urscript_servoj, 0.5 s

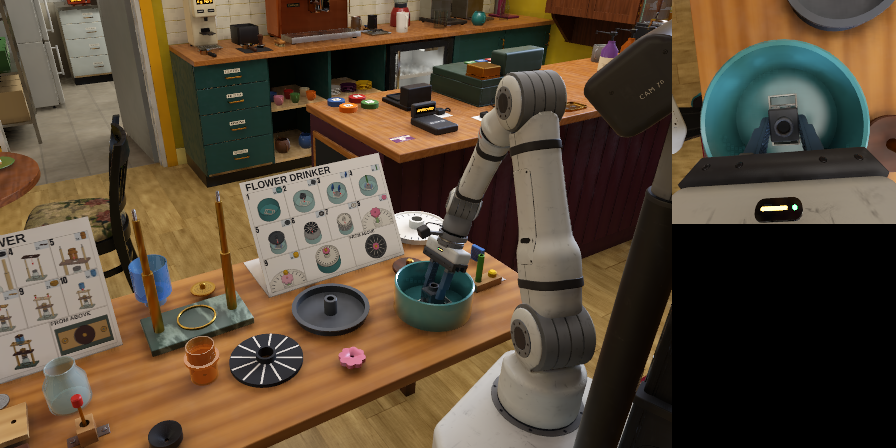R joints 36 22 128 28 43 -130, 397 -148 53, 5 34 -94, 95 -31 -6, 39. Torso joints 394. Base. Camera -172 786 818, 61 -63 -48, -73 -69 -1
servoj([0.6276, 0.3873, 2.2377, 0.4856, 0.7511, -2.2644])
rq_move(164)
set_torso([0.394])
set_base([0.000, 0.000, 0.0000])

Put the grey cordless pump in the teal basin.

servoj([0.6055, 0.3773, 2.2945, 0.5195, 0.6287, -2.3017])
rq_move(255)
